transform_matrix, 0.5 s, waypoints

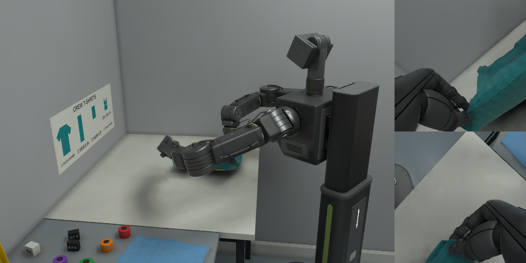R 333 141 97, 19 -32 -93, -46 80 -37, 0, tips 12 33 105, 18 45 106, 1 44 106, -10 39 102, -23 40 92. L 532 290 97, 31 -31 -90, -64 63 -43, 0, tips 12 -31 105, 18 -45 106, 1 -43 106, -11 -38 102, -23 -39 92. Base. Camera -673 1262 775, 69 -63 -34, -68 -73 -3
right matrix: -0.868 -0.462 0.185 0.333 -0.497 0.805 -0.324 0.141 0.000 -0.373 -0.928 0.097; gripper: 0.000; thumb: 0.012 0.033 0.105; index: 0.018 0.045 0.106; middle: 0.001 0.044 0.106; ring: -0.010 0.039 0.102; little: -0.023 0.040 0.092
left matrix: -0.700 -0.645 0.308 0.532 -0.714 0.630 -0.305 0.290 0.003 -0.433 -0.901 0.097; gripper: 0.000; thumb: 0.012 -0.031 0.105; index: 0.018 -0.045 0.106; middle: 0.001 -0.043 0.106; ring: -0.011 -0.038 0.102; little: -0.023 -0.039 0.092
base: 0.000 0.000 0.000

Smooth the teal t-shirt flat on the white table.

right matrix: -0.868 -0.461 0.186 0.326 -0.497 0.805 -0.323 0.154 -0.001 -0.373 -0.928 0.132; thumb: 0.017 0.069 0.085; index: 0.016 0.025 0.097; middle: 0.004 0.033 0.100; ring: -0.011 0.038 0.103
left matrix: -0.700 -0.641 0.315 0.520 -0.714 0.629 -0.306 0.308 -0.002 -0.439 -0.898 0.132; thumb: 0.017 -0.067 0.085; index: 0.015 -0.022 0.095; middle: 0.005 -0.031 0.099; ring: -0.011 -0.039 0.102; little: -0.023 -0.040 0.092
